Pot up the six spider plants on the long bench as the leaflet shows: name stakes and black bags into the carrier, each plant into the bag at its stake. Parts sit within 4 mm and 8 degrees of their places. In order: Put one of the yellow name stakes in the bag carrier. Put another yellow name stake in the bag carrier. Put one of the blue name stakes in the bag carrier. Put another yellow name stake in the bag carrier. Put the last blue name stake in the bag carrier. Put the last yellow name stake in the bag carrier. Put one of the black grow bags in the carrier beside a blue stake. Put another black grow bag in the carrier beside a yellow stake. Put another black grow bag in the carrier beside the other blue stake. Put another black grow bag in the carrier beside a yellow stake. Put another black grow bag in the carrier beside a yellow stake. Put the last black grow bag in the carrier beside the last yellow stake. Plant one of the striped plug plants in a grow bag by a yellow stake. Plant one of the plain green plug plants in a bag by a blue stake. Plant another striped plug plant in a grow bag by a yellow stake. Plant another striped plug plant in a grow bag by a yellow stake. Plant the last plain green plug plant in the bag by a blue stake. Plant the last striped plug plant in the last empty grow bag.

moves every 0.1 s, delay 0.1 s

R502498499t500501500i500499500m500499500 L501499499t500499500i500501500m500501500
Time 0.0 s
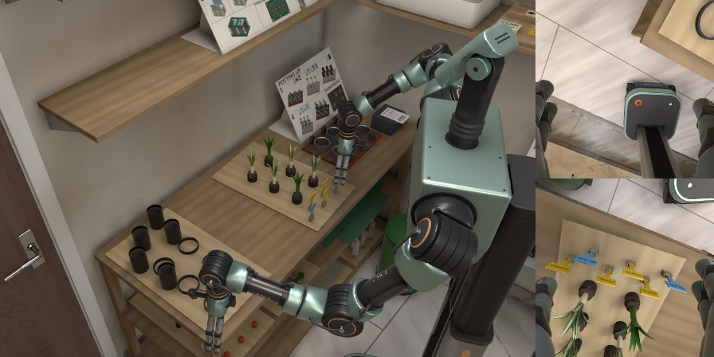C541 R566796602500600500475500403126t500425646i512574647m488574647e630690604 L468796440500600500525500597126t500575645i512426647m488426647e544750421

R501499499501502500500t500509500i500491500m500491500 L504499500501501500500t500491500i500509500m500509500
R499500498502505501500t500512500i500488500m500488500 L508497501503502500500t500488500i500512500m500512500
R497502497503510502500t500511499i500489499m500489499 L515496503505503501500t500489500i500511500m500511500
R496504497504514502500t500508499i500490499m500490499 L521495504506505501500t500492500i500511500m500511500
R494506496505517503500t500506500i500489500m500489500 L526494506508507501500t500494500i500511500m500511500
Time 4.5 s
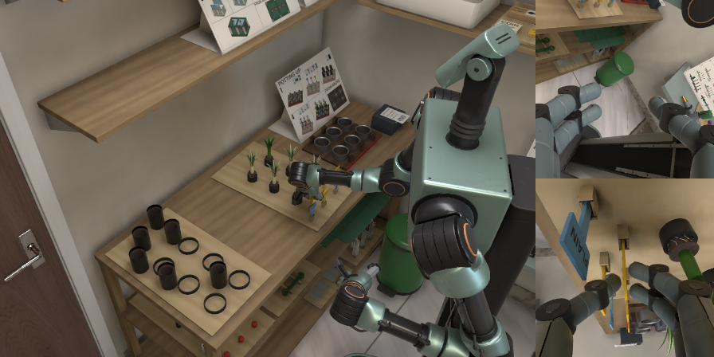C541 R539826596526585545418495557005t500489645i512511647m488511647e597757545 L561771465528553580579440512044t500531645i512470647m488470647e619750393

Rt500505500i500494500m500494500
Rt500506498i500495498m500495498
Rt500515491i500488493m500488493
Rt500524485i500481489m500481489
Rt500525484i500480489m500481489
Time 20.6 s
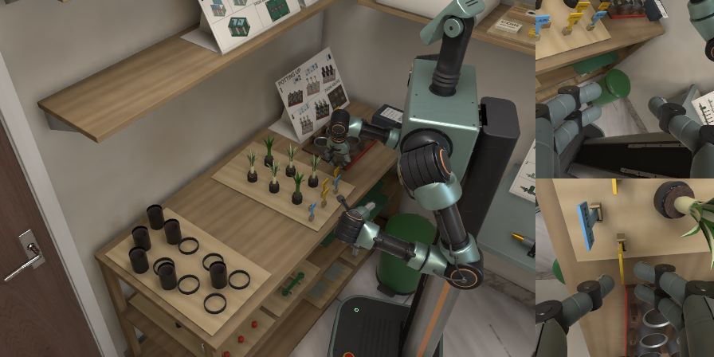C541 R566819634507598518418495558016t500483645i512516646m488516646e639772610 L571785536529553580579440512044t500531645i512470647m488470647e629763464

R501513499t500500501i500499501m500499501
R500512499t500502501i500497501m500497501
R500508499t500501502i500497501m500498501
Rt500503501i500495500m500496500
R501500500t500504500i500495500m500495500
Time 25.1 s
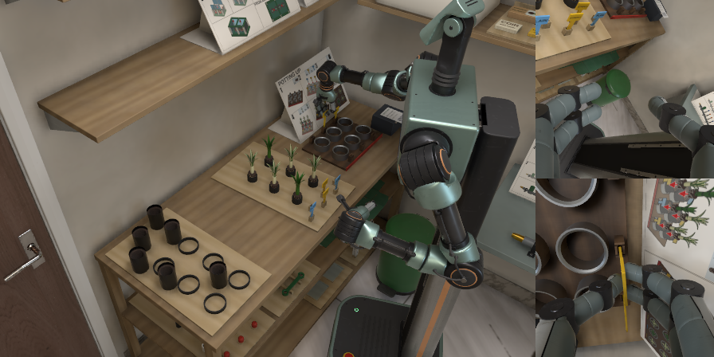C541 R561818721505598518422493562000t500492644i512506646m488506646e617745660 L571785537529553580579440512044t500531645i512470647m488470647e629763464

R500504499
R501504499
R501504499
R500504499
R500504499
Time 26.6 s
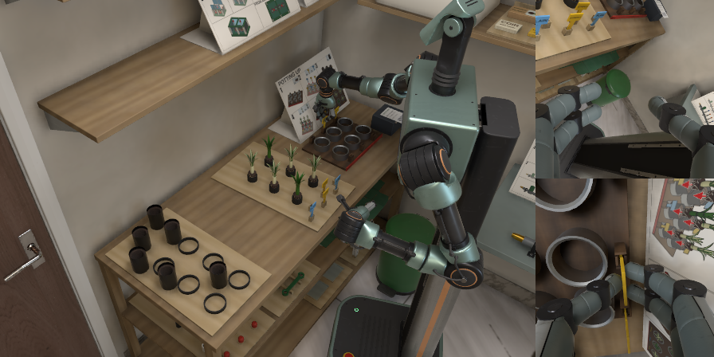C541 R561825721505598518422493562001t500490645i512508647m488508646e613747657 L571785537529553580579440512044t500531645i512470647m488470647e629763464

Rt500494500i500507500m500506500
Rt500495500
Rm500504500
hold
hold
Rt500500501
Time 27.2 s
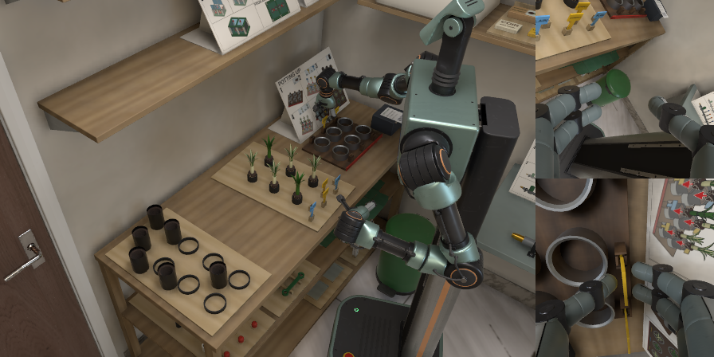C541 R561825721505598518422493562014t500484646i512515647m488515646e613747657 L571785537529553580579440512044t500531645i512470647m488470647e629763464

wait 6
R501498498
hold
R501498499
hold
hold
R501489499
R501479498
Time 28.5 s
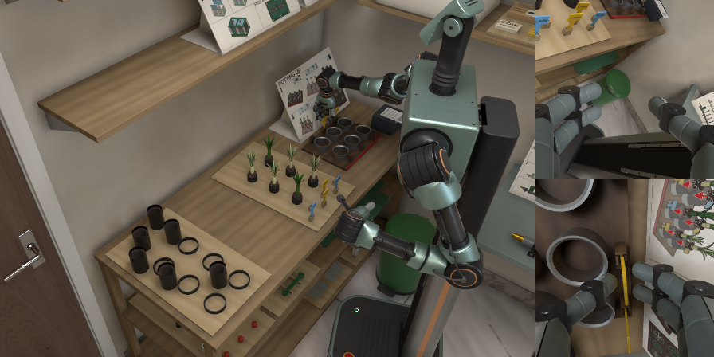C541 R561825721505598518422493562014t500484646i512515647m488515646e614747657 L571785537529553580579440512044t500531645i512470647m488470647e629763464

R501475497
R501476493t500498500i500502500m500502500
R501480486
R501486477500499499500i500502500
R501493465
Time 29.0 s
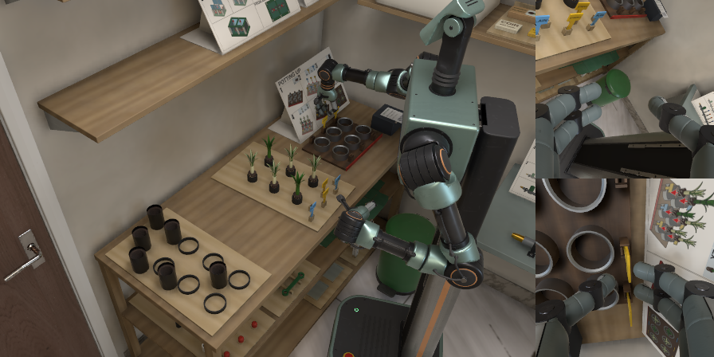C541 R561813716505598518421493561017t500482646i512517647m488517646e621744660 L571785537529553580579440512044t500531645i512470647m488470647e629763464

R501498456499499499500m500501500
R502501450498499499500
R503503448498499499500
R503504448
R503505448498498500500
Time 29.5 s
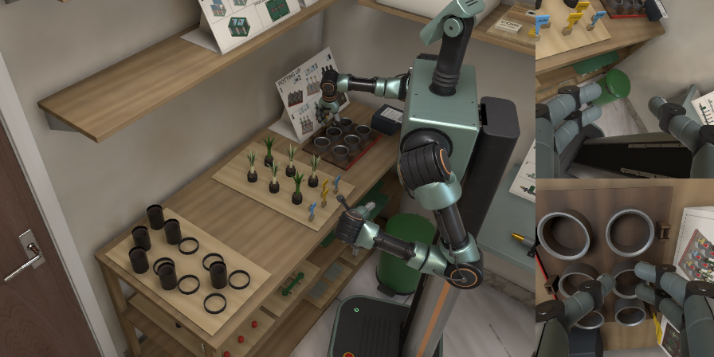C541 R562814691507598517420495560018t500482646i512517647m488517646e632747657 L571785537529553580579440512044t500531645i512470647m488470647e629763464

R504504449497498501500
R505503449497499501500
R506502449497499502500
R506501449496500502500
R506501449496500502500
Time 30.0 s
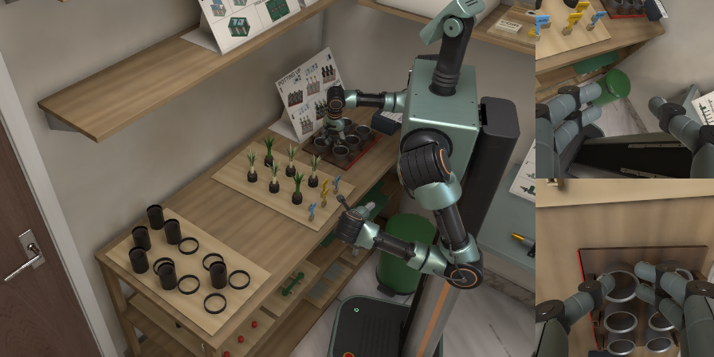C541 R564816663504599513418496558018t500482646i512517647m488518646e640755648 L571785537529553580579440512044t500531645i512470647m488470647e629763464

R506501448496499503500
R506501448496499503500
R505500450497500503500
R503500452497500503500
R501500456497499502500
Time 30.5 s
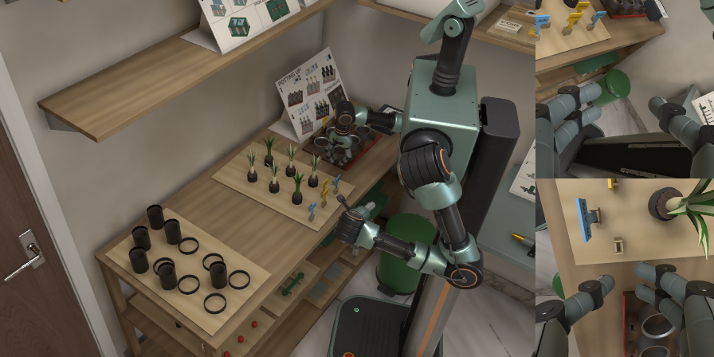C541 R566817635498600506418495558018t500482646i512517647m488518646e646765627 L571785537529553580579440512044t500531645i512470647m488470647e629763464

R498500466
R498500476499500500500
R499500488
hold
hold
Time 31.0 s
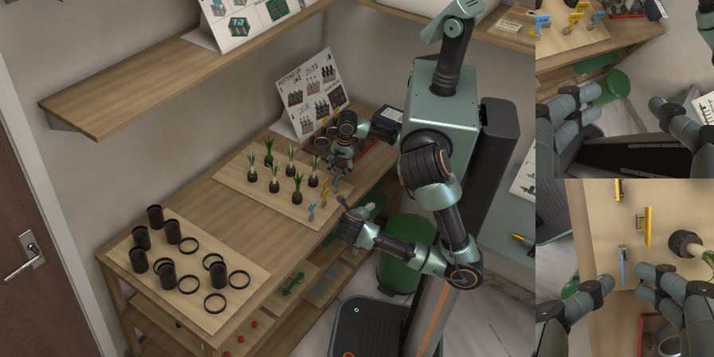C541 R566817621496600504418495557018t500482646i512517647m488518646e645771605 L571785536529553580579440512044t500531645i512470647m488470647e629763464

hold
hold
hold
R499500500
R499501500
hold
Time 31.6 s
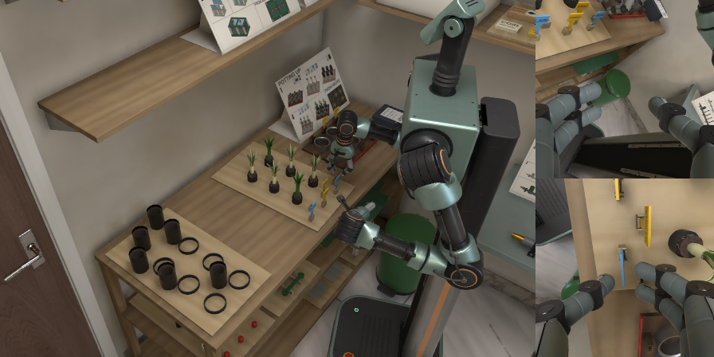C541 R565817621497600504418495557018t500482646i512517647m488518646e644771605 L571785536529553580579440512044t500531645i512470647m488470647e629763464

hold
hold
R502504499499500501500t500502499i500499500m500499500
R503509499t500506498i500496499m500497499
R503513499t500502500i500499500m500499500
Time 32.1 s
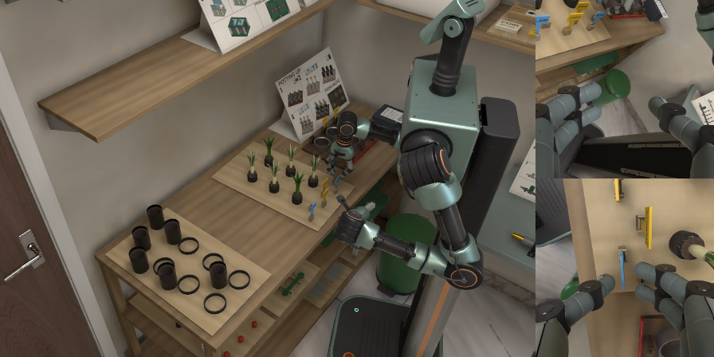C541 R566819621496600503418495557017t500483645i512517647m488517646e645771605 L571785536529553580579440512044t500531645i512470647m488470647e629763464

R501514500t500505498i500496498m500496499
R500513500t500503501i500496501m500497501
R500511499i500496501m500497501
R501506499t500502501i500497501m500497501
Rt500504500i500495500m500495500
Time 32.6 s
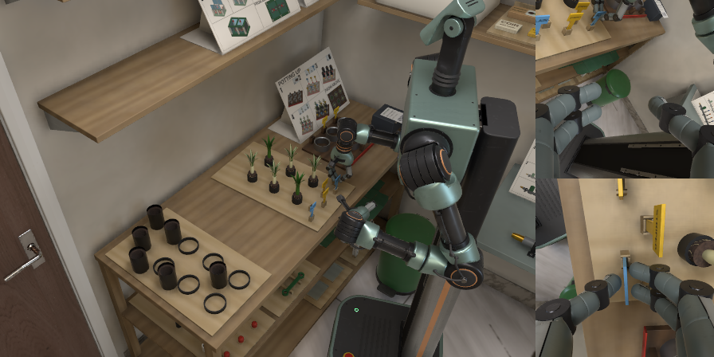C541 R566826621496600503418495557007t500488645i512512647m488513647e646771604 L571785536529553580579440512044t500531645i512470647m488470647e629763464

Rt500505500i500494500m500494500
Rt500505500i500494500m500494500
Rt500501499i500498499m500498499
Rt500511494i500491495m500491495
Rt500520488i500484491m500484492
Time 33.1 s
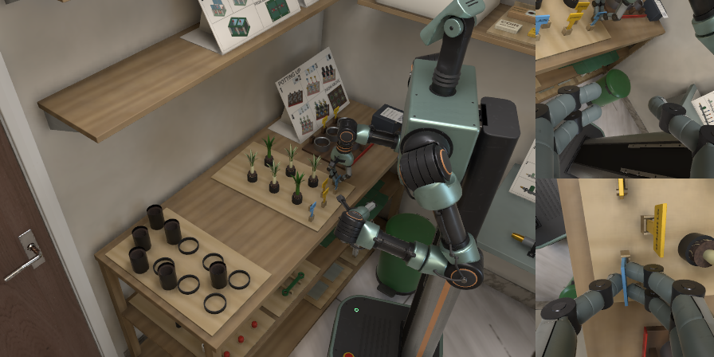C541 R566826621496600503418495557000t500491646i512508647m488509647e646770603 L571785536529553580579440512044t500531645i512470647m488470647e629763464

Rt500526484i500480489m500480490
R500498500
R500491500t500524485
R500482500
R500476500
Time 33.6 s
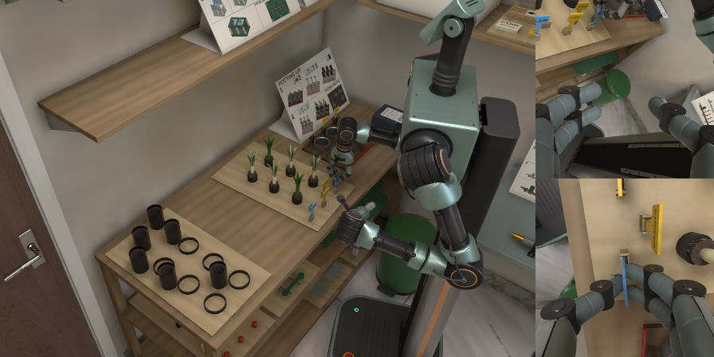C541 R566823621496600503418495557000t500493644i512507646m488507646e646770604 L571785536529553580579440512044t500531645i512470647m488470647e629763464

R500473502
R498476507
R496480514
R494485525500499499500
R492491534
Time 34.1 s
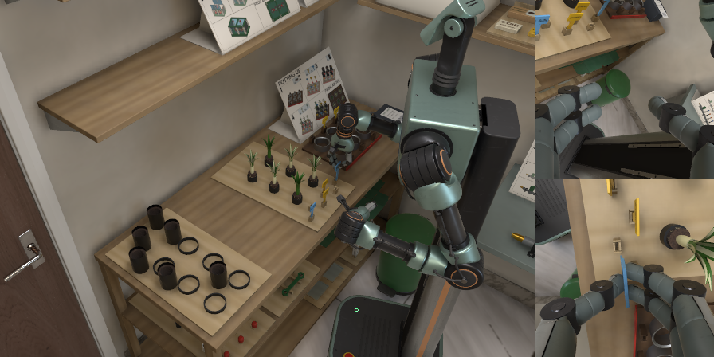C541 R565811625496600503418495557000t500493644i512507646m488507646e645770613 L571785536529553580579440512044t500531645i512470647m488470647e629763464

R489497542501500499500
R488501547
R487502548
R486502549501500500500
R486503550501501500500
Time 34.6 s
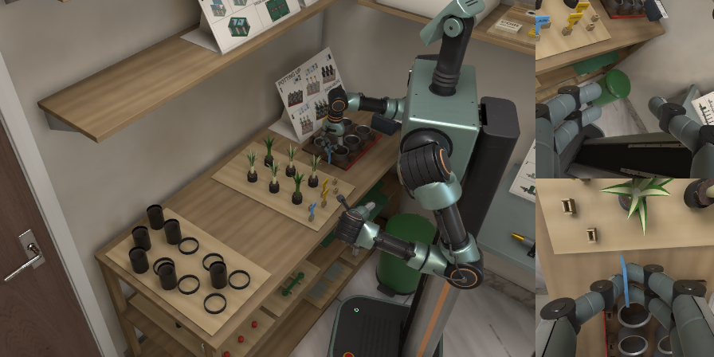C541 R558810650497600504418496557000t500493644i512507646m488507646e640759641 L571785537529553580579440512044t500531645i512470647m488470647e629763464

R486503549
R487502549500501501500
R488501548500502501500
R488500550500502501500
R489501548500502501500
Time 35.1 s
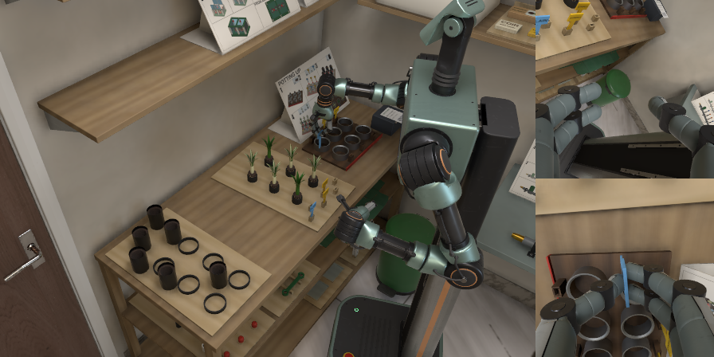C541 R551812678497600503419496559000t500493644i512507646m488507646e630752653 L571785537529553580579440512044t500531645i512470647m488470647e629763464

R490502546500502501500
R492503542500502501500
R495503533501501501500
R498503521
R500502509
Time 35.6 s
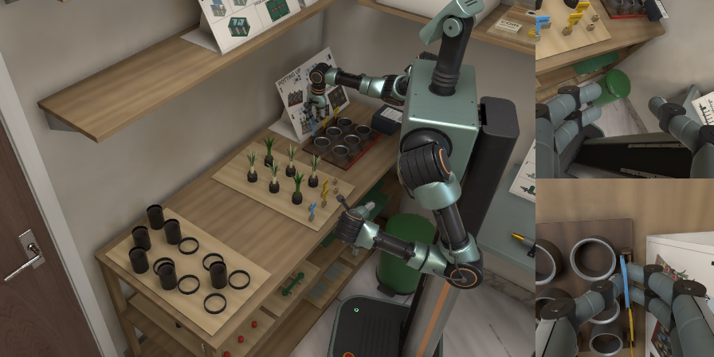C541 R547814701496600502421495562000t500493644i512507646m488507646e616748657 L571785537529553580579440512044t500531645i512470647m488470647e629763464

hold
hold
R500498499
hold
hold
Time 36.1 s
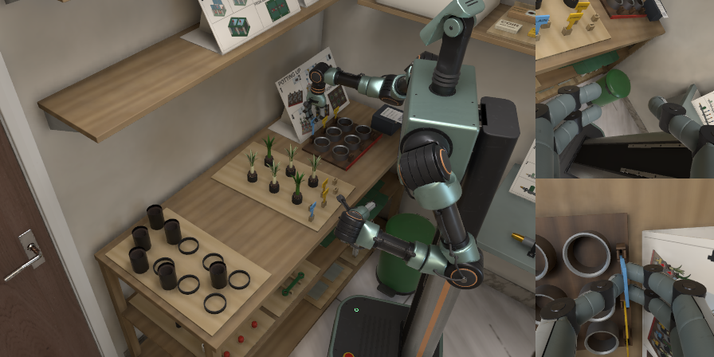C541 R546815703496600503421495561000t500493644i512507646m488507646e615748657 L571785537529553580579440512044t500531645i512470647m488470647e629763464

R500500498501501501500
R501501497501502502500
R501503498500502502500
R501504499
R501504499500501501500
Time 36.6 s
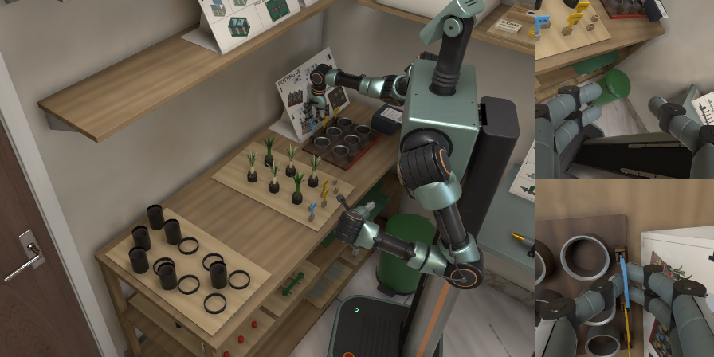C541 R546816702494600504423493563000t500493644i512507646m488507646e616748657 L571785537529553580579440512044t500531645i512470647m488470647e629763464

R501504499
R501504499
R500504498
R500504498
R501504499
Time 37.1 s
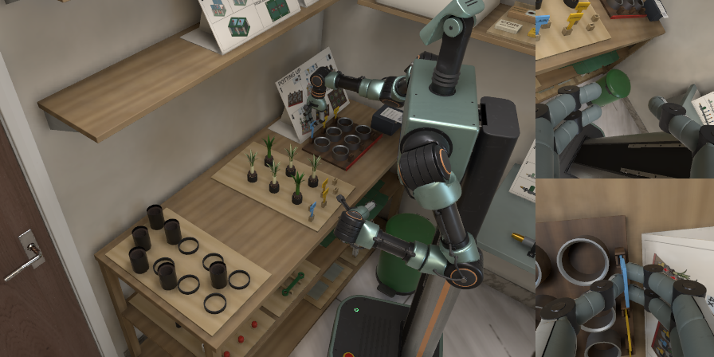C541 R546819702493600504423492564000t500493644i512507646m488507646e615749656 L571785537529553580579440512044t500531645i512470647m488470647e629763464

R501504500
R501504499
R501504499
R501505499
R501504499
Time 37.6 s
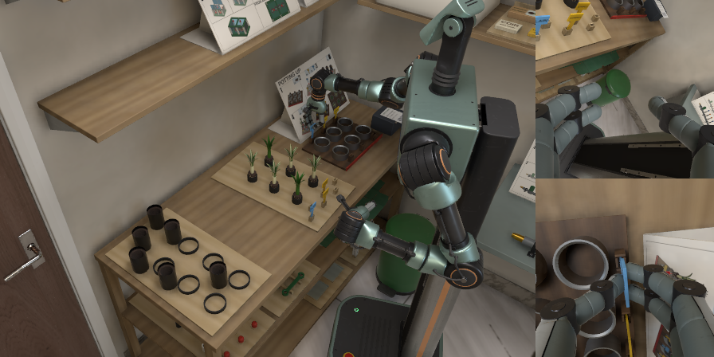C541 R546822702493600504423492564000t500493644i512507646m488507646e614750655 L571785537529553580579440512044t500531645i512470647m488470647e629763464

R500504498
R501504499
R501503499t500517491i500486493m500486493
R501501499t500505498i500496498m500496498
Rt500499500i500501500m500501500
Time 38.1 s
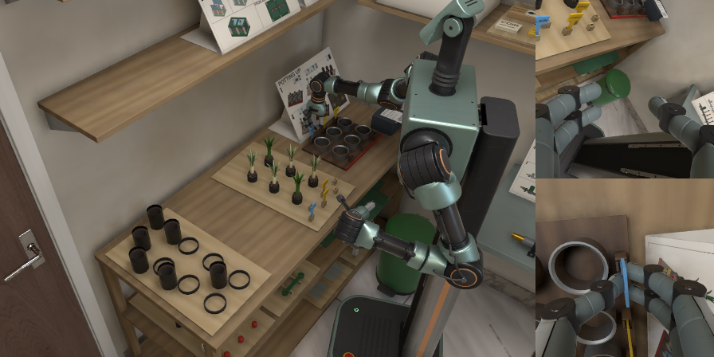C541 R546825702493600504423492564000t500493644i512507646m488508646e613751654 L571785537529553580579440512044t500531645i512470647m488470647e629763464

Rt500498500i500502500m500502500
Rt500497500i500503500m500503500
Rt500496500i500504500m500504500
Rt500493500i500505500m500505500
hold
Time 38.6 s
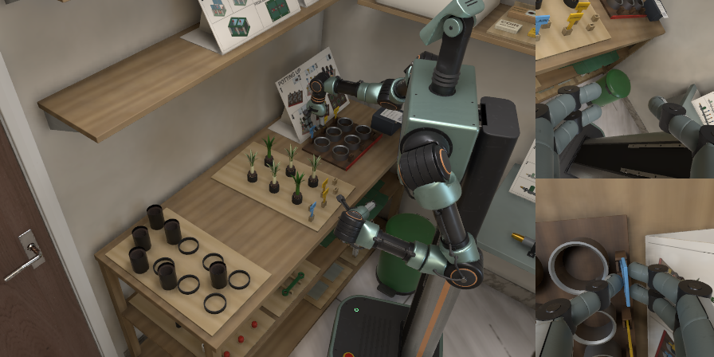C541 R546825702493600504423492564006t500488645i512512647m488512646e613751654 L571785537529553580579440512044t500531645i512470647m488470647e629763464

Rt500497501i500503500
Rt500499501
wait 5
R501498499
hold
R501498499t500499500
hold
hold
R501493499
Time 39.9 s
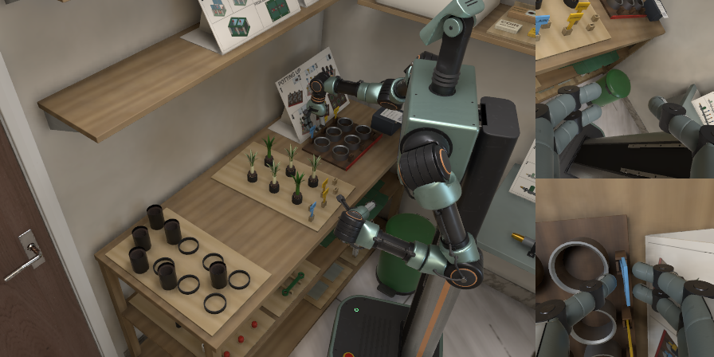C541 R546825702493600504423492564015t500483646i512515647m488515646e613751654 L571785537529553580579440512044t500531645i512470647m488470647e629763464

R501484499
R501477497
R502474495i500501500m500501500
R503477491501499499500t500498500i500502500m500502500
R504482485502499498500m500502500
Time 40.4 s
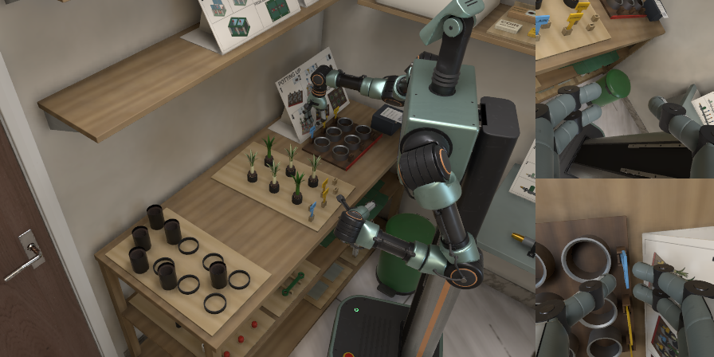C541 R547815701493600504423492564016t500483646i512516647m488516647e617749656 L571785537529553580579440512044t500531645i512470647m488470647e629763464

R506490477503499497500t500499500
R509497469504499495500
R509500469504499495500
R507501476503499497500
R504501484502500498500
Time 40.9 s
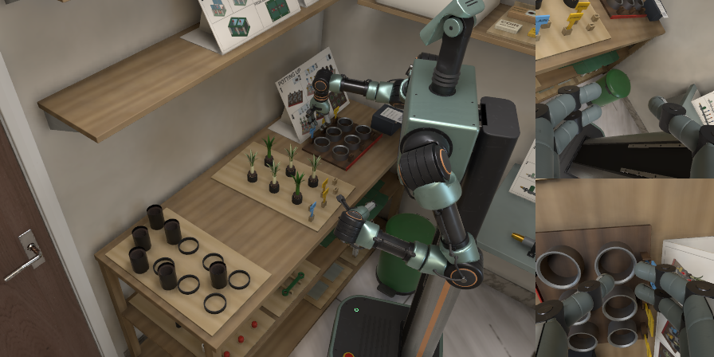C541 R550812688500599511421493561019t500481646i512517647m488517647e624751654 L571785537529553580579440512044t500531645i512470647m488470647e629763464

hold
hold
hold
hold
B497504500
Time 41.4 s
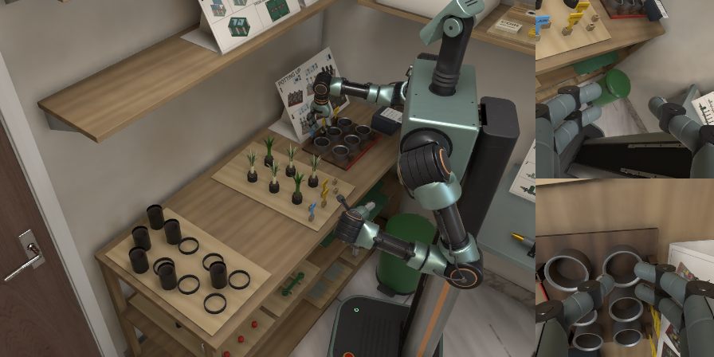C541 R551813686502599512421494562019t500481646i512517647m488517647e625753652 L571785537529553580579440512044t500531645i512470647m488470647e629763464

B490514500
B480526500
R503495494 B472536499
B468542499
B468543500
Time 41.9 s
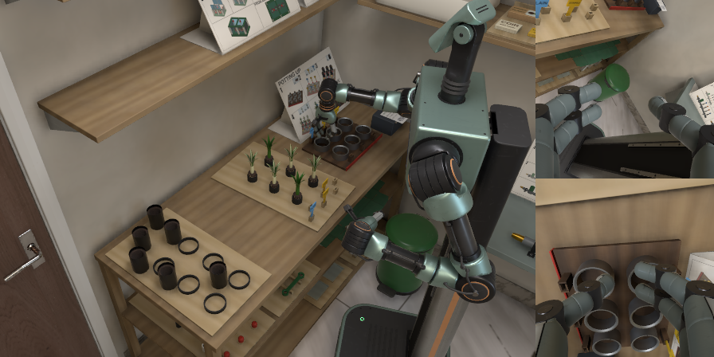C541 R557813671502599512422494562019t500481646i512517647m488517647e631753641 L577785523529553579579440512044t500531645i512470647m488470647e634763451

B471538500
B479528499
B488516500
hold
hold
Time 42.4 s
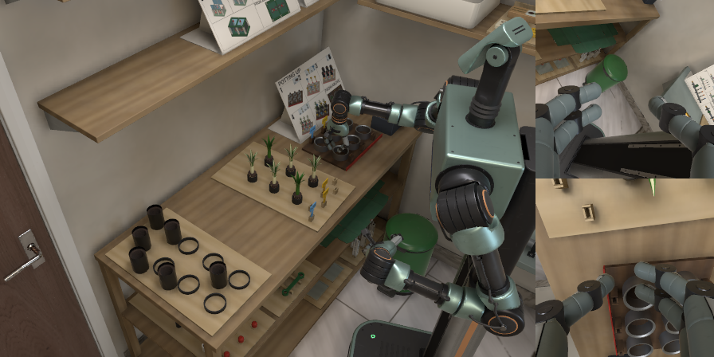C541 R565812652501599513422493562019t500481646i512517647m488517647e639753620 L585785503529553580579440511044t500531645i512470647m488470647e642763432

hold
hold
hold
hold
hold
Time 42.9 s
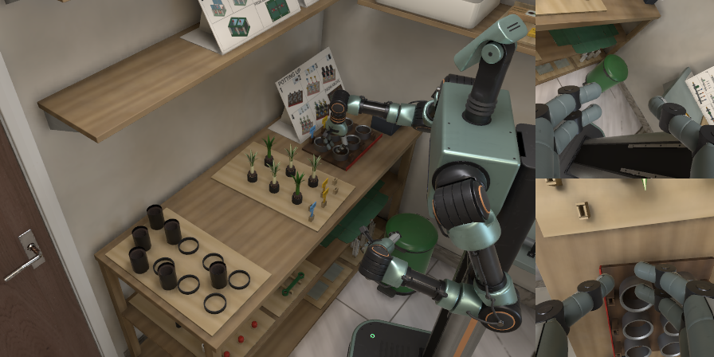C541 R564813653501599512421494562019t500481646i512517647m488517647e639753620 L584785505529553580579440512044t500531645i512470647m488470647e642763432

hold
hold
hold
R503500490502500499500
R505501478503499497500
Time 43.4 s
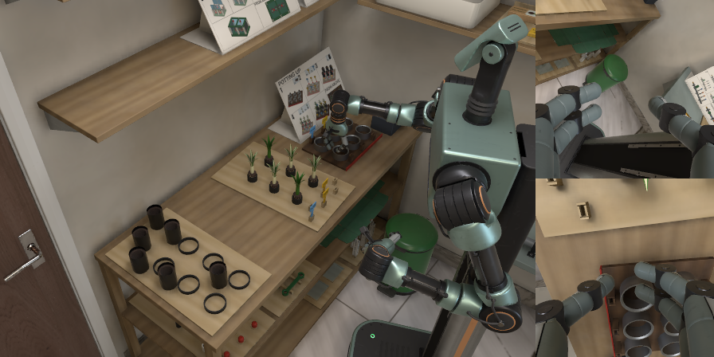C541 R565813653502599513421494562019t500481646i512517647m488517647e639753620 L584785505529553580579440512044t500531645i512470647m488470647e642763432

R506502466505499495500
R505503458506499494500
R502504451507498494500
R497503451507498495500
R491503455506499496500
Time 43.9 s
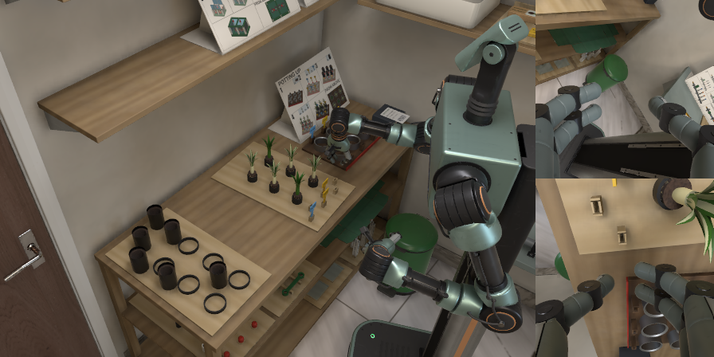C541 R566815632510597523419495559019t500481646i512517647m488517647e638764605 L584785505529553580579440512044t500531645i512470647m488470647e642763432

R485503462505500496500
R479503472504500497500
R475502481504499497500
R477502489503499498500
R481501494502500499500
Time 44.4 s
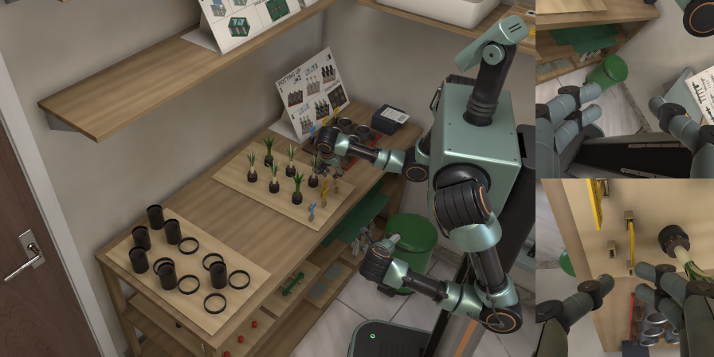C541 R556817616516594531418495557019t500481646i512517647m488517647e624772580 L584785504529553580579440512044t500531645i512470647m488470647e642763432

R490500498
hold
hold
hold
hold
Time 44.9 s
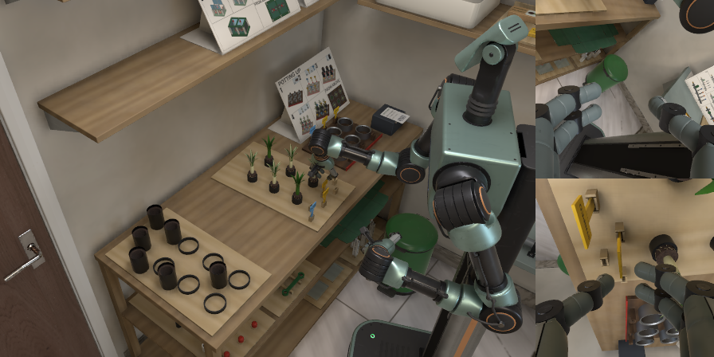C541 R552817616517593532418495558019t500481646i512517647m488517647e619772576 L584785504529553580579440512044t500531645i512470647m488470647e642763432

R501500501
R501500502
hold
hold
hold
R503503497t500502499i500498499m500499499
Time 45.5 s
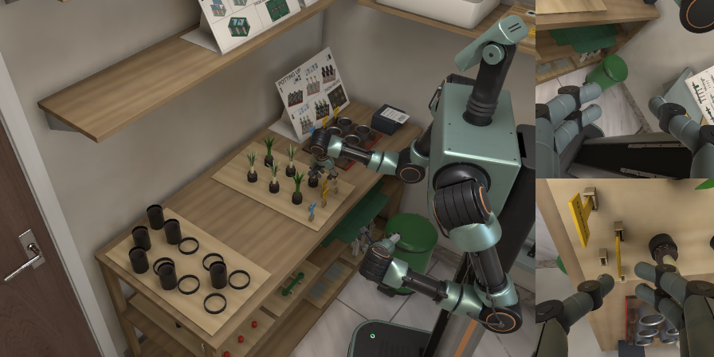C541 R552818616517593532418495558019t500481646i512517647m488517647e619772577 L584785504529553580579440512044t500531645i512470647m488470647e642763432

R504508495501500499500t500506498i500495499m500496499
R503512497t500502500i500499500m500499500
R501513499t500506498i500496499m500496499
R501513499t500503501i500497501m500497501
R501511499m500497501
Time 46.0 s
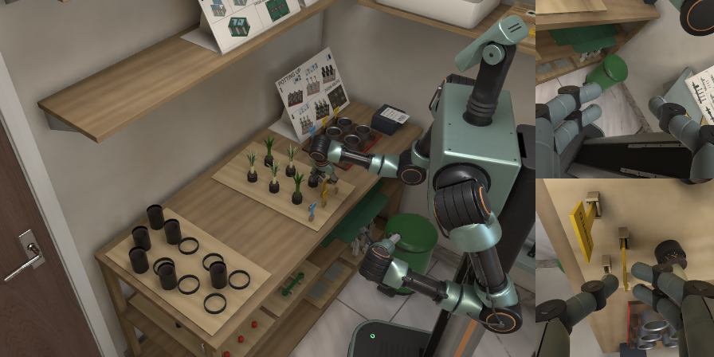C541 R553823615518593533418495558010t500487644i512513646m488514646e619772575 L584785504529553580579440512044t500531645i512470647m488470647e642763432

R501506500t500502502i500497501m500497501
R501501500t500504500i500495500m500495500
Rt500505500i500494500m500495500
Rt500505500i500494500m500495500
Rt500502499i500497499m500498499
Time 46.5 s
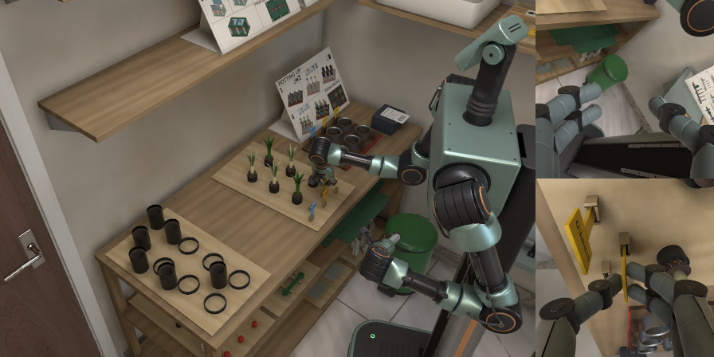C541 R553826615517593533418495558001t500491646i512508647m488509647e619772575 L584785504529553580579440512044t500531645i512470647m488470647e642763432

Rt500512493i500490495m500490495
Rt500522487i500483491m500483491
Rt500526484i500480489m500480490
R501498499m500481490
R501490499i500480489
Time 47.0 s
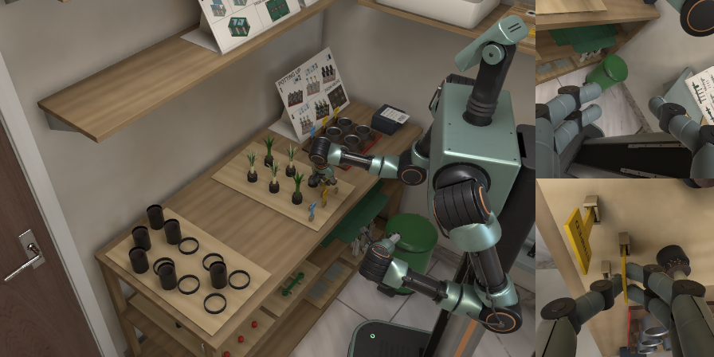C541 R553826615517593533418495558000t500493645i512507647m488507646e619772575 L584785504529553580579440512044t500531645i512470647m488470647e642763432

R501481499m500481490
R502475501
R503473502
R507477507
R512481514500499500500
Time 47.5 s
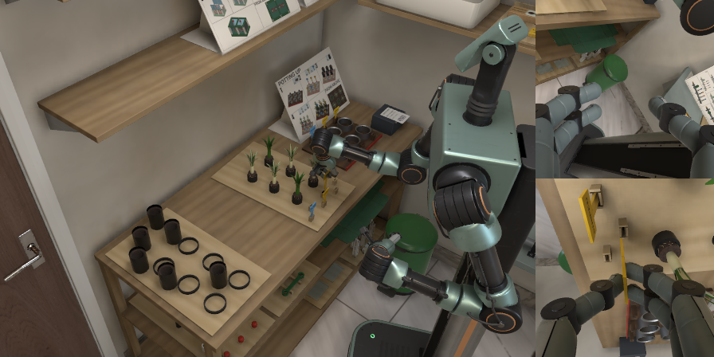C541 R554815616517593533418495557000t500493645i512507646m488507646e620772576 L584785504529553580579440512044t500531645i512470647m488470647e642763432

R520486524
R528491532
R531496537500499500500
R533500541
R531502543
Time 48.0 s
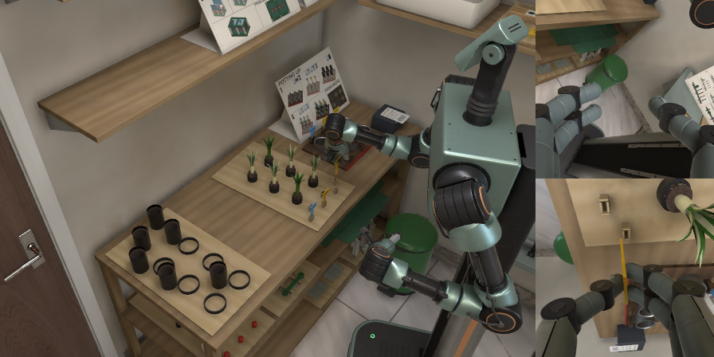C541 R567810632517593533417495556000t500493645i512507646m488507646e632769593 L584785504529553580579440512044t500531645i512470647m488470647e642763432

R529502543
R529502546
R527502545
R526501545
R525501547
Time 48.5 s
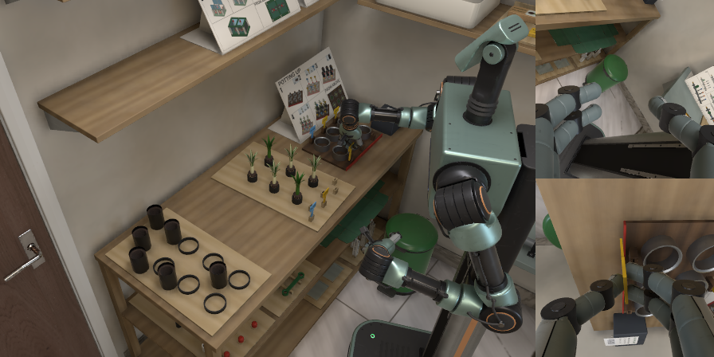C541 R583812657517593533417495556000t500493645i512507646m488507646e649753619 L584785505529553580579440512044t500531645i512470647m488470647e642763432

R525500548500501500500
R525499546500502500500
R525499546500502501500
R526499546500502501500
R528499545500502500500
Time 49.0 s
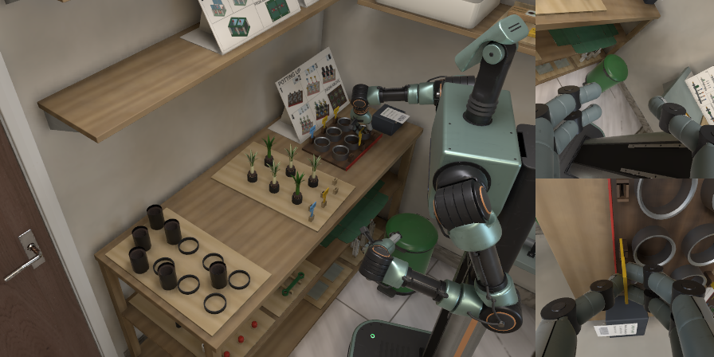C541 R597813683517593532419495558000t500493645i512507646m488507646e655735632 L584785505529553580579440512044t500531645i512470647m488470647e642763432

R529500542500502500500
R530501540500502501500
R529502535
R523503525
R516502516
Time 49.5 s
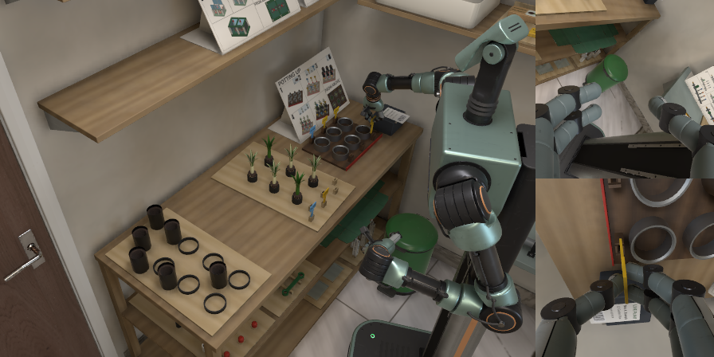C541 R612814705518594531421495561000t500493645i512507646m488507646e655728636 L585785505529553580579440512044t500531645i512470647m488470647e642763432

R509501507
R503499501501501500500
hold
hold
hold
hold
